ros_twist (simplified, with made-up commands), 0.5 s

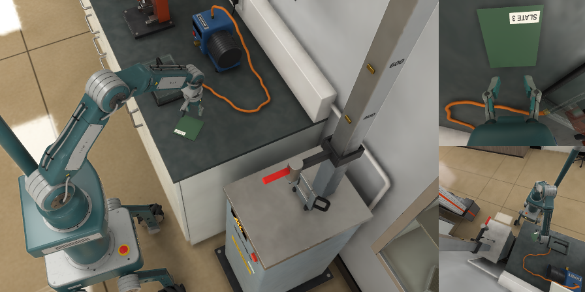R 548 245 47, 0 -1 -100, -74 67 0, 40. Base. Camera 334 -702 1439, 16 48 -86, 95 -32 0

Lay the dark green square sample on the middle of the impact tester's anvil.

twist: {linear: {x: 0.010, y: 0.019, z: -0.068}, angular: {x: 0.00, y: 0.00, z: 0.00}}
gripper: {position: 0.040}
cmd_vel: {linear: {x: 0.000, y: 0.000}, angular: {z: 0.000}}
